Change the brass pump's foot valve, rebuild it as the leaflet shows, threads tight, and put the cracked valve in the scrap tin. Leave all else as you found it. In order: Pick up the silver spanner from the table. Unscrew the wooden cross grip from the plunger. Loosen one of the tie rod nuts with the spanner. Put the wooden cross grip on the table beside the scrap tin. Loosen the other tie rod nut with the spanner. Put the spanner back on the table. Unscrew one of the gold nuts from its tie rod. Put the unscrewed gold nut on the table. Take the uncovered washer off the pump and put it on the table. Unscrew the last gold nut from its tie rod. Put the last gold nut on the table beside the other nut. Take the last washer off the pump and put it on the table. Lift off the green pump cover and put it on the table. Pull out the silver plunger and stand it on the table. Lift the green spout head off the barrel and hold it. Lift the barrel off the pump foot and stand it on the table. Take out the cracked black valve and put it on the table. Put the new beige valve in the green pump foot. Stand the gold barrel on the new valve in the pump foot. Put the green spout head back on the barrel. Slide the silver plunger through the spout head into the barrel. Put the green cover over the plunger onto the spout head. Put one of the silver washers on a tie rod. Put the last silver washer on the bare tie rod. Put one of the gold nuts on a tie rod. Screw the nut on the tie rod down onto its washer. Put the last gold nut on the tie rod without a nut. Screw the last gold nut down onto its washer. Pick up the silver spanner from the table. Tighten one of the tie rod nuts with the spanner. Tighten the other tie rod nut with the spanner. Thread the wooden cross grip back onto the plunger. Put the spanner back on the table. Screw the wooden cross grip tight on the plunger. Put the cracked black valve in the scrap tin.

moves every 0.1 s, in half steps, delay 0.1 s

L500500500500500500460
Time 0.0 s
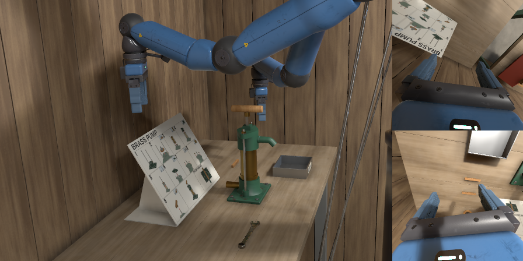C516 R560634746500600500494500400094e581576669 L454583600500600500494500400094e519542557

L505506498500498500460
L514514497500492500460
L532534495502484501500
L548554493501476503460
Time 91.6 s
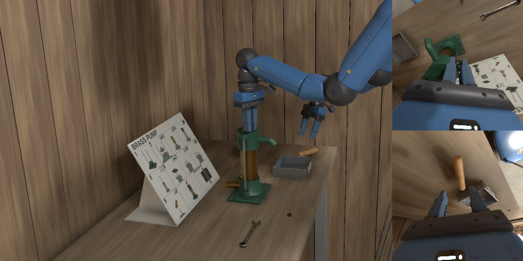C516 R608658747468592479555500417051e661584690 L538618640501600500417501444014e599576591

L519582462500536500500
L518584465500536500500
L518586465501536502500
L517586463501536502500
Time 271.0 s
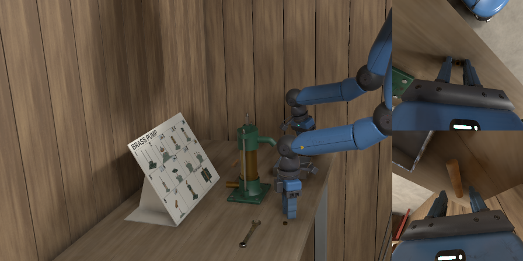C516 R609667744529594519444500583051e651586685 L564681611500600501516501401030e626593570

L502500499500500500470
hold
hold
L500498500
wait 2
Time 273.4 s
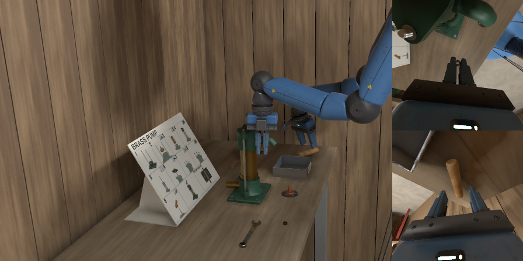C516 R609667744529594519444500583051e651586685 L544631631497600501599503487012e609586584

L459420549502422499500
L464438549501434497500
L471458546500446496500
L480482536500460496500
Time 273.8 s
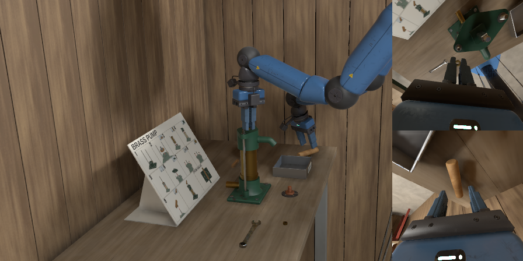C516 R609667744529594519444500583051e651586685 L535614642497600501590502543012e598577594

L487500522499476496500
L496514510499488498500
L501518502
L502514499
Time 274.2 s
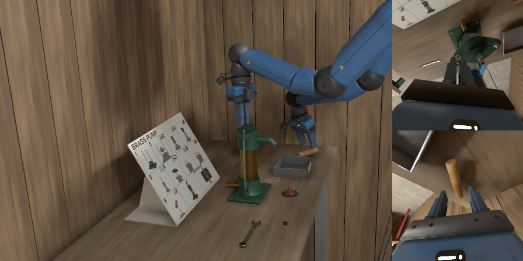C516 R609667744529594519444500583051e651586685 L532613648500600499579500561012e593572599

hold
hold
hold
hold
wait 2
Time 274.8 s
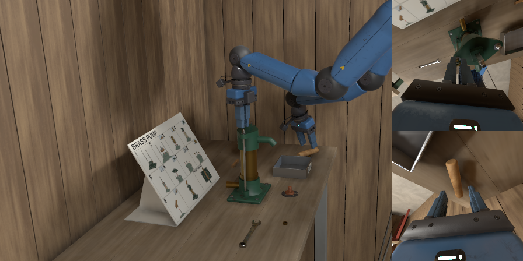C516 R609667744529594519444500583051e651586685 L532615648500600500579500561012e593572599

L501502497
L501506497
L502510499500502500500
L500510500
L500510500
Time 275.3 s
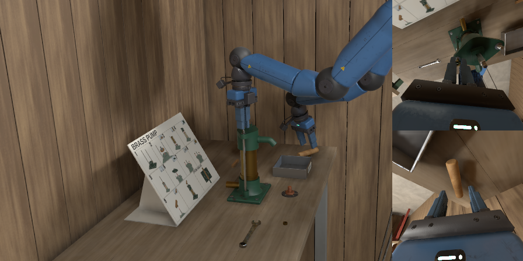C516 R609667744529594519444500583051e651586685 L533616648500600500579500561012e594573598

L501510497
L501514497
L500512500
hold
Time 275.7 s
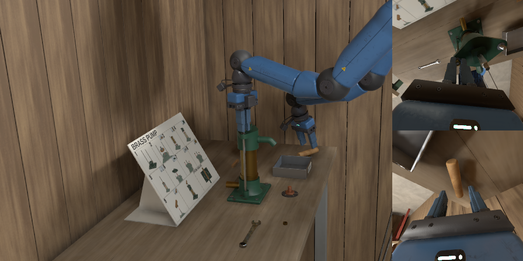C516 R610667744529594519444500583051e651586685 L533619647500600500579500561012e594573598

hold
hold
L500500500500508500500
L500500500500546500500
L500500500500588500500
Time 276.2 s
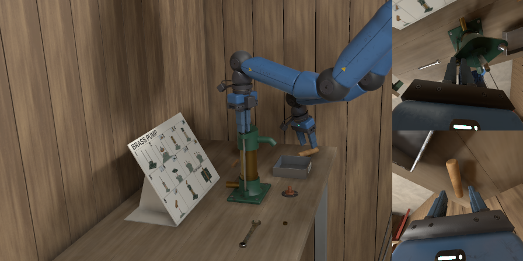C516 R610667744529594519444500583051e651586685 L533619647500600500581500559012e594573598

L500500500500606500500
L500502500500608500500
L500502500500610500500
L502502499500610500500
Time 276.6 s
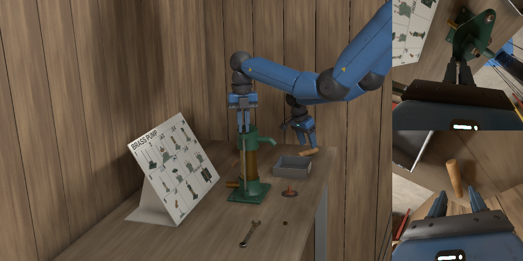C516 R609667744529594519444500583051e651586685 L533619647500600500599500490012e594573598

L502502499500610500500
L502502499500610500500
L502502499500610500500
L502502499500610500500
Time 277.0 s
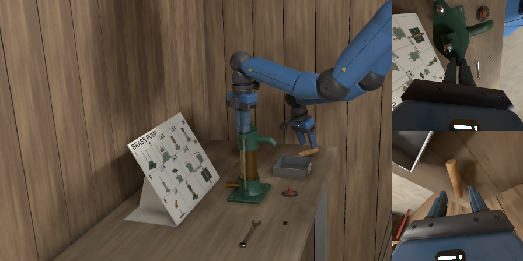C516 R609667744529594519444500583051e651586685 L533619647499600500559501419012e594574598

L504502499500610500500
L504502499497610499500
L503502497497608499500
L503502497500610500500
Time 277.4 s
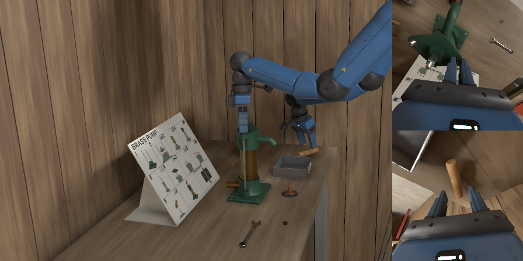C516 R609667744529594519444500583051e651586685 L532619648499600500480500402012e594573598

L503502497500610500500
L503502497499610498500
L503502497497610499500
L500502496498608501500
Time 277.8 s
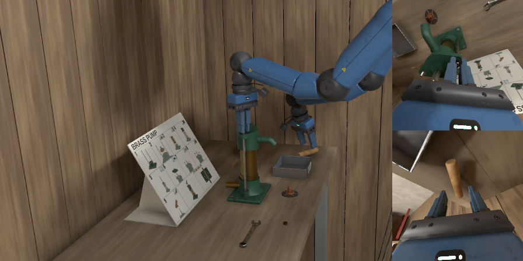C516 R609667744529594519444500583051e651586685 L533619648500600501414500449012e594573598

L500502496500608500500
L500502496500610500500
L500502496498610501500
L500502496498608501500
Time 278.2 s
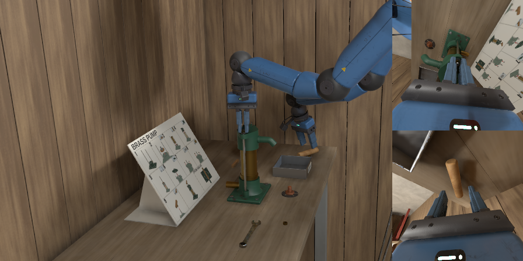C516 R610667745529594519444500583051e651586685 L533619648500600501402500519012e594573598

L499502496498610501500
L499502496498610501500
L499502496500610500500
L499502496500610500500
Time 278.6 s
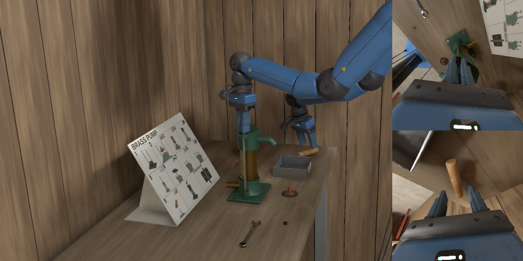C516 R610667744529594519444500583051e651586685 L533619648500600500457500590012e594573598

L499502498500608500500
L499502498500600500510
L499502498500564500500
hold
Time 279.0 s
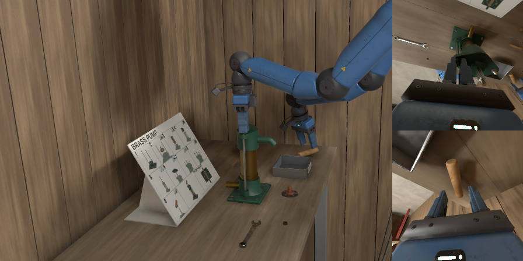C516 R610667744529594519444500583051e651586685 L533619647500600500535500594012e594573598

hold
L500498500500492500500
L500498500500452500500
L500498500500408500500
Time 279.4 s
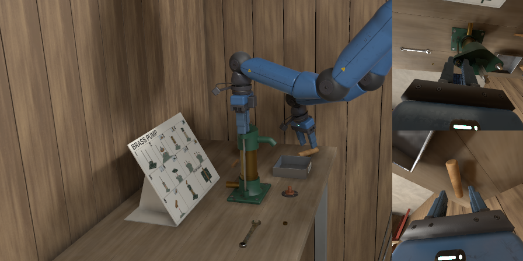C516 R609667744529594519444500583051e651586685 L533620647501600500543500590022e594573598

L500498500500388500500
L500498500500386500500
L500498500500386500500
L500500500498384501500
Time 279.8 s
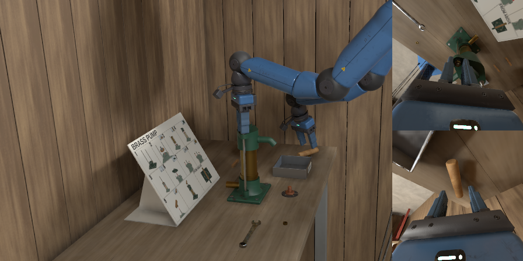C516 R609667744529594519444500583051e651586685 L533619647501600500468500595022e594573598

L500500500498384501500
L500498500500386500500
L502498499500386500500
L502498499500384500500
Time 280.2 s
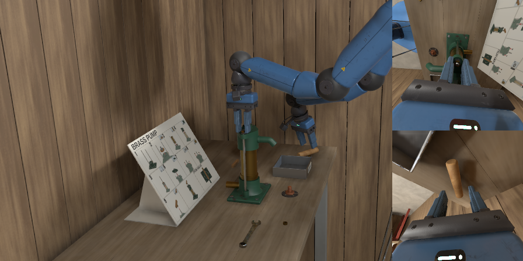C516 R609667744529594519444500583051e651586685 L532619647500600500407500536022e594573598

L500498500500384500500
L500498500500386500500
L500498500500386500500
L500500500500386500500
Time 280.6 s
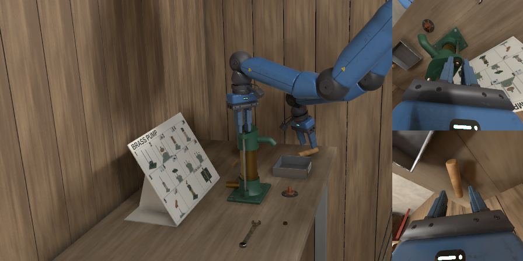C516 R609667744529594519444500583051e651586685 L533619647500600500412500452022e594573598

L500500500500386500500
L500498500500384500500
L500498500500384500500
L502498499501384502500
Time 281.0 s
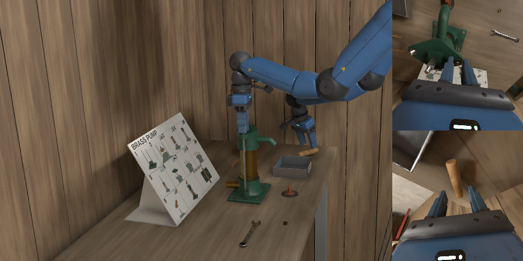C516 R609667744529594519444500583051e651586685 L532619647500600500481500402022e594573598

L502498499501384502500
L500500500500386500500
L500498500500386500500
L499498498500384500500
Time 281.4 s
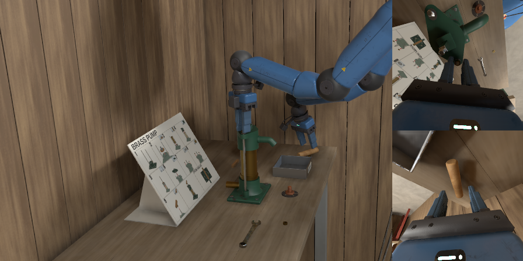C516 R609667744529594519444500583051e651586685 L533619647500600500563500422022e594573598

L500500500500384500500
L500498500500394500488
L502498499500434500500
L502500499501476502500
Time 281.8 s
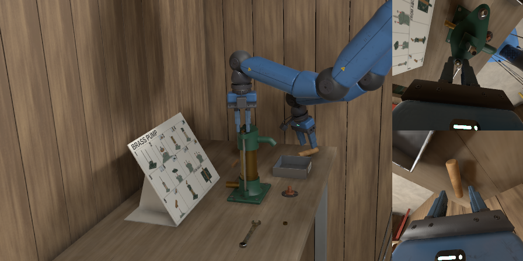C516 R609667744529594519444500583051e651586685 L532619647500600499600500496022e594573598

hold
hold
L500498500
hold
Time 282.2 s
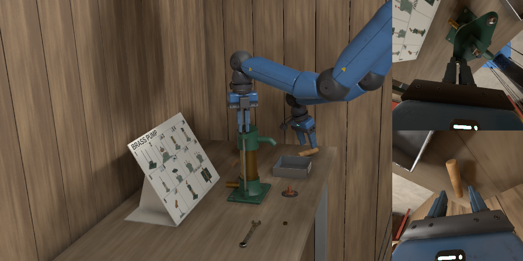C516 R609667744529594519444500583051e651586685 L533619647500600500600500506013e594573598

L500498500500500500497
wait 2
L500498500500548500500
L500498500500598500500
L500498500500614500500
L500498500500614500500
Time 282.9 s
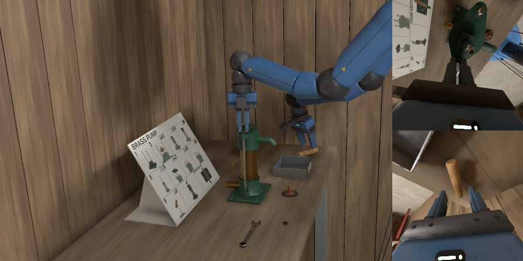C516 R609667744529594519444500583051e651586685 L533619647500600500596500471012e594573598

L500498500500616500500
L500498500500616500500
L500498500500614500500
L500498500500614500500
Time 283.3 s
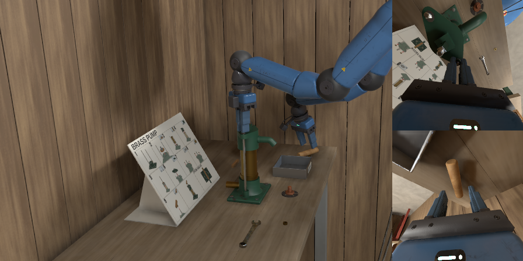C516 R609667744529594519444500583051e651586685 L532619647499600500539500408012e594573598

L502498499500616500500
L502498499500616500500
L501498497500614500500
L501498497500614500500
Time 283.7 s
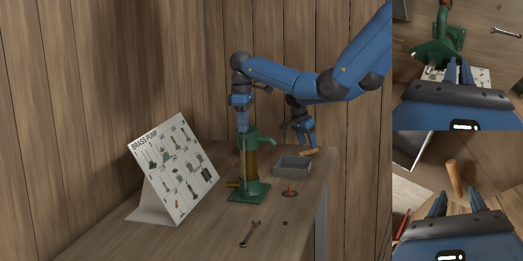C516 R609667744529594519444500583051e651586685 L532619648500600501454500411012e594573598

L501498497500616500500
L501498497498616501500
L501498497498614501500
L499498498500614500500
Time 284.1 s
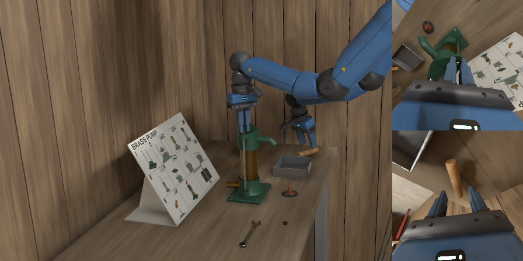C516 R609667745529594519444500583051e651586685 L533619648500600501403500478012e594573598

L499498498500616500500
L499498498500616500500
L499498498500614500500
L499498498500614500500
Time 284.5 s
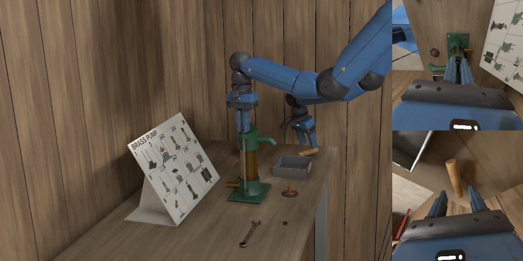C516 R610667744529594519444500583051e651586685 L533619648501600500414500551012e594573598

L499498498501616502500
L499498498501616502500
L499498498501614502500
L499498498500606500509
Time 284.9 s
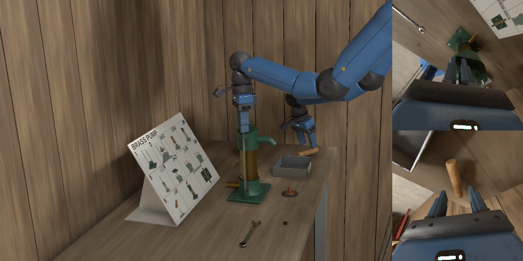C516 R609667744529594519444500583051e651586685 L533619648501600500495500600012e594573598

L497498499500566500500
L497498499501524502500
hold
L502502499500492500500
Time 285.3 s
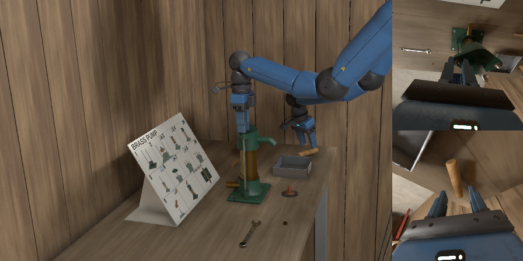C516 R609667744529594519444500583051e651586685 L532619647500600500545500589021e594573598

L502500499500452500500
L502500499500408500500
L502500499500388500500
L500498500500386500500
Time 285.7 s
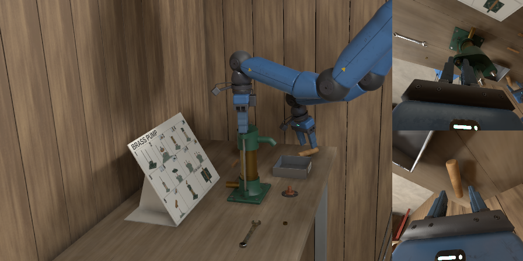C516 R609667744529594519444500583051e651586685 L533619647500600500511500599021e594573598

L500498500499384498500
L500500500499384498500
L500500500500384500500
L500500500500386500500
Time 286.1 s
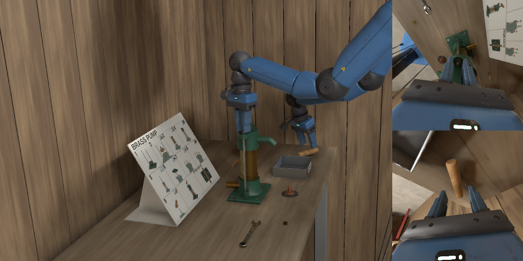C516 R609667744529594519444500583051e651586685 L533619647501600500431500572021e594573598

L500500500500386500500
L500498500500384500500
L502498499500384500500
L502500499500386500500
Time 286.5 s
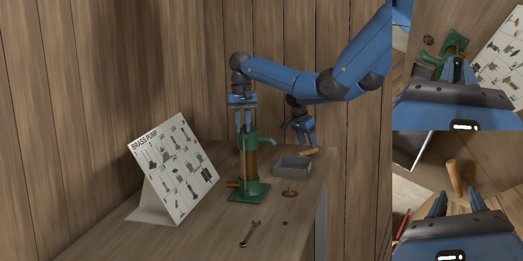C516 R609667744529594519444500583051e651586685 L532619647500600500400500493021e594573598

L500500500500386500500
L500498500500386500500
L500498500500384500500
L500500500500384500500
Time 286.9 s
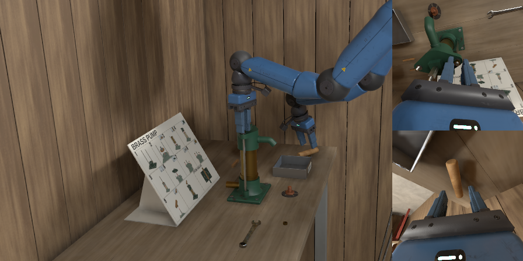C516 R609667744529594519444500583051e651586685 L532619647500600500441500419021e594573598

L500500500500386500500
L500498500500386500500
L502498499500384500500
L502500499500384500500
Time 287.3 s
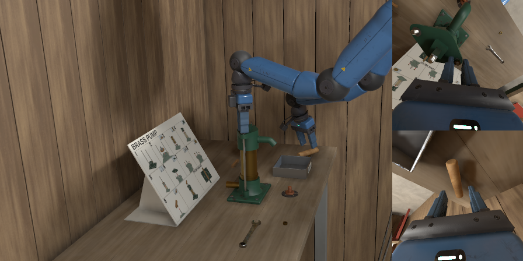C516 R609667744529594519444500583051e651586685 L532619647500600500524500403021e594573598

L500500500500386500500
L500500500500386500500
L500500500501384502500
L500500500501392502488
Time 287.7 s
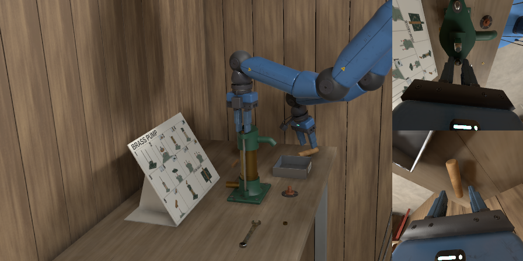C516 R609667744529594519444500583051e651586685 L532619647500600499590500456021e594573598

L500498500500434500500
L502498499500476500500
hold
hold
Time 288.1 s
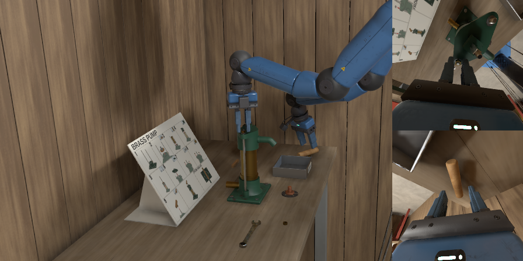C516 R609667744529594519444500583051e651586685 L532619647500600499600500506020e594573598

hold
L500500500500508500500
L500500500500550500500
L500500500500592500500
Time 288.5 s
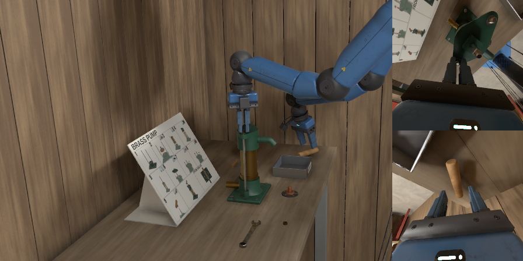C516 R609667744529594519444500583051e651586685 L533619647500600499600500504012e594573598

L500500500500610500500
L500500500500616500500
L500500500500616500500
L500500500500614500500
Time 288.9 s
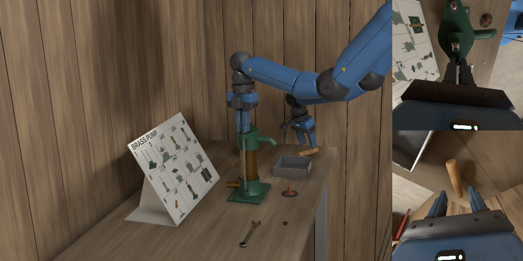C516 R609667744529594519444500583051e651586685 L533619647499600500574500433012e594573598

L500500500500614500500
L500500500499616498500
L502500499499616498500
L501500497500614500500
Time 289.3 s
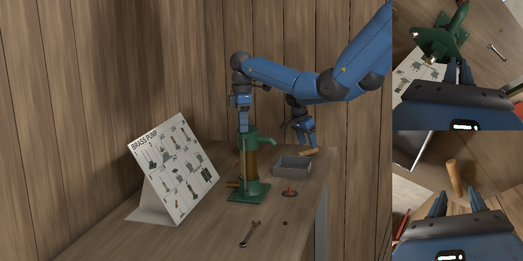C516 R609667744529594519444500583051e651586685 L532619648500600500497500400012e594573598

L501500497500614500500
L501500497500616500500
L501500497500616500500
L501500497500614500500
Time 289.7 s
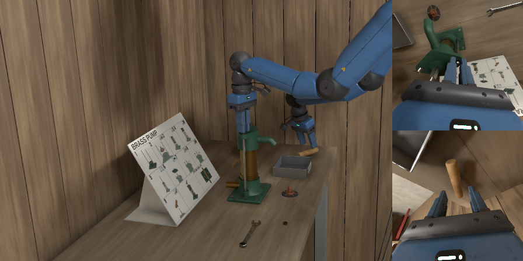C516 R609667745529594519444500583051e651586685 L533619648500600501421500439012e594573598

L499500498500614500500
L499500498500616500500
L499500498498616501500
L499500498498614501500
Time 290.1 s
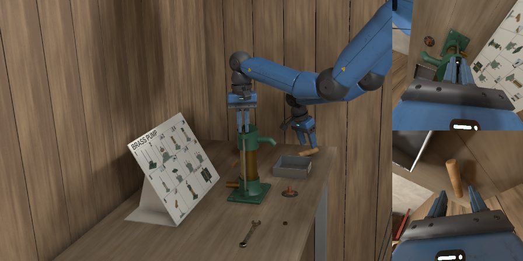C516 R610667744529594519444500583051e651586685 L533619648501600501402500521012e594573598

L499500498500614500500
L499500498500616500500
L499500498501616502500
L499500498500614500500
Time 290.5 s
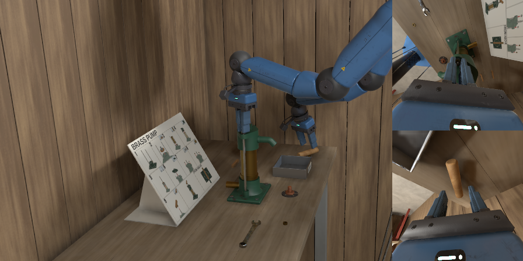C516 R610667744529594519444500583051e651586685 L533619648501600500453501588012e594573598

L499500498500614500500
L499500498500608500509
L497500499500568500500
hold
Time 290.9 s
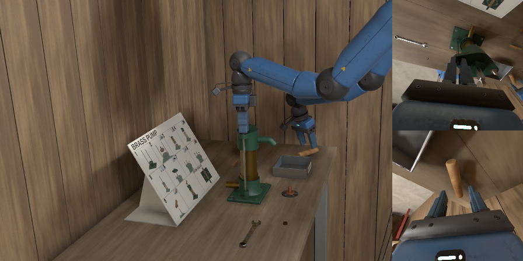C516 R610667744529594519444500583051e651586685 L533619647500600500535500594012e594573598

hold
L497500499501500502500
hold
hold
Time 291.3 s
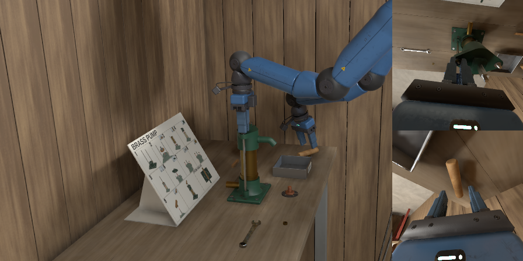C516 R610667744529594519444500583051e651586685 L533619647500600500545500589020e594573598

hold
hold
hold
hold
L502500499500450500500
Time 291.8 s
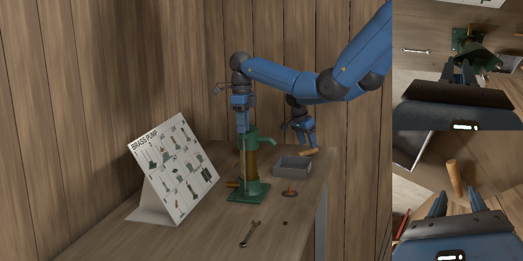C516 R609667744529594519444500583051e651586685 L532619647500600500545500589021e594573598

L502500499500402500500
L500498500500388500500
L500498500500386500500
L500500500500384500500
